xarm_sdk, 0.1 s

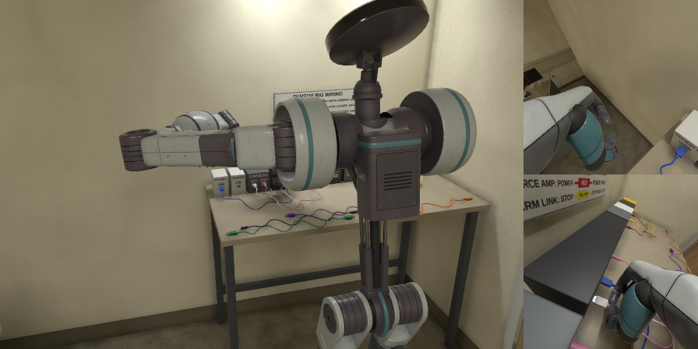R 841 3 41, 17 15 -97, -3 -99 -16, 0, tips 23 46 134, 28 65 136, 9 56 79. L 723 383 219, 25 -7 -97, -28 -96 -1, 4, tips 24 -41 133, 27 -76 136, 8 -54 93. Base. Camera -950 515 817, 91 -21 -36, -23 -97 -2
right.set_servo_cartesian([840.8, 3.3, 40.6, -170.5, -9.7, -3.2])
right.set_gripper_position(0)
right.move_thumb(22.7, 46.2, 133.7)
right.move_index(27.7, 64.7, 135.9)
right.move_middle(8.9, 55.8, 78.9)
left.set_servo_cartesian([723.3, 383.4, 218.7, -179.5, -15.0, -16.6])
left.set_gripper_position(31)
left.move_thumb(24.3, -40.5, 133.4)
left.move_index(26.6, -76.1, 135.5)
left.move_middle(8.3, -54.4, 93.0)
base.move(0.0, 0.0, 0.0)

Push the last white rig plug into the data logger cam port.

right.set_servo_cartesian([847.5, 3.4, 40.6, -170.5, -9.7, -3.2])
right.move_thumb(24.7, 54.8, 129.7)
right.move_index(29.1, 56.5, 130.8)
right.move_middle(8.9, 55.8, 79.3)
left.set_servo_cartesian([724.0, 383.4, 218.0, -179.5, -15.0, -16.6])
left.set_gripper_position(32)
left.move_thumb(24.6, -39.9, 133.3)
left.move_index(26.5, -76.4, 135.4)
left.move_middle(8.0, -54.7, 92.6)
base.move(0.1, 0.0, 0.0)
